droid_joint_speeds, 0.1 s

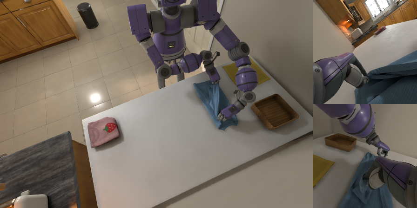R joints 55 -15 -93 91 0 -88 98, 275 288 886, -2 30 -95, 99 11 2, 0, tips 4 55 117, 20 37 117, 6 46 63, -11 43 56. L joints 62 43 -57 54 -55 56 88, 540 239 840, 13 -28 -95, -37 88 -31, 0, tips 16 -40 123, 17 -56 125, 7 -45 63, -10 -43 56. Torso joints 493. Base. Camera 888 -149 1833, -47 -2 -88, 13 99 -9

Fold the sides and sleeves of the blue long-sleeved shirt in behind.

[-0.03, 0.02, 0.00, -0.01, -0.15, 0.21, -0.44, 1.00, 0.000, 0.000, 0.000, 0.000, 0.000, 0.000, 0.000, 0.000, 0.000, 0.000, 0.000, 0.000, 0.00, 0.00, 0.00, 0.00, 0.00, 0.00, 0.00, 1.00, 0.000, 0.000, 0.000, 0.000, 0.000, 0.000, 0.000, 0.000, 0.000, 0.000, 0.000, 0.000, 0.000, 0.000, 0.000, 0.00]
